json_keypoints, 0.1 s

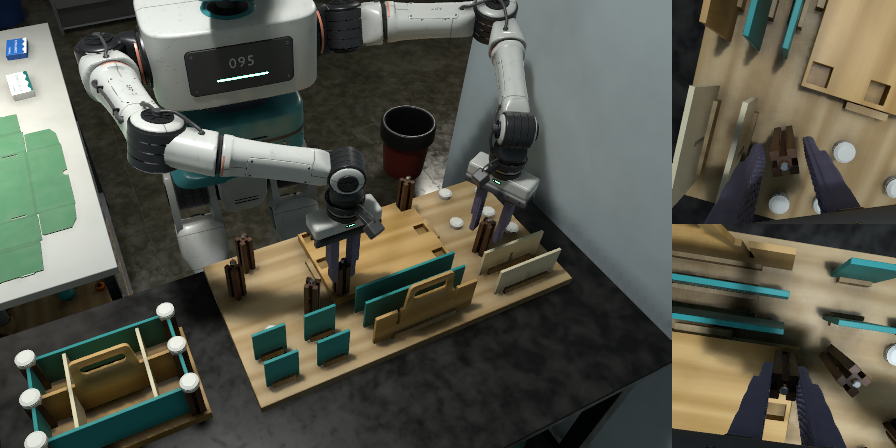R 455 95 99, 0 0 -100, 10 -100 0, 25. L 442 426 90, 0 0 -100, -86 -51 0, 44. Base. Camera 1124 -184 986, -64 25 -72, 34 94 2
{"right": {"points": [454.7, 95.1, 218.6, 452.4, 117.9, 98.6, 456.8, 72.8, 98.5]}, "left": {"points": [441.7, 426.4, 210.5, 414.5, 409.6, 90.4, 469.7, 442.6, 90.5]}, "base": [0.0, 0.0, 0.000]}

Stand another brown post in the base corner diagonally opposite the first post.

{"right": {"points": [454.7, 95.1, 218.7, 451.5, 127.4, 98.7, 457.7, 63.4, 98.6]}, "left": {"points": [441.3, 426.4, 210.5, 431.4, 420.0, 90.4, 452.2, 432.4, 90.5]}}
